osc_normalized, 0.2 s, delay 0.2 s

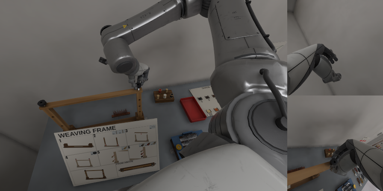R 488 -261 324, 0 1 -100, 41 -91 -1, 21, tips 16 32 134, 25 69 135, 6 70 135, -11 47 60. L 639 270 423, 82 -1 -58, -58 0 -82, 45, tips 14 -20 134, 26 -81 136, 6 -81 135, -11 -43 71. Base. Head -34 49. Camera 120 -43 735, 54 -37 -75, -56 -83 0

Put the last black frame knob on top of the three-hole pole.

[0.002, -0.004, -0.017, 0.000, 0.000, 0.000, 0.87, -0.003, -0.013, 0.007, 0.000, 0.000, 0.000, -0.004, 0.006, 0.000, 0.000, 0.000, 0.000, 0.000, 0.000, 0.000, 0.000, 0.000, 0.000, 0.14, 0.000, 0.000, 0.000, 0.000, 0.000, 0.000, 0.000, 0.000, 0.000, 0.000, 0.000, 0.000, 0.000, 0.000, 0.000, 0.000, 0.000]
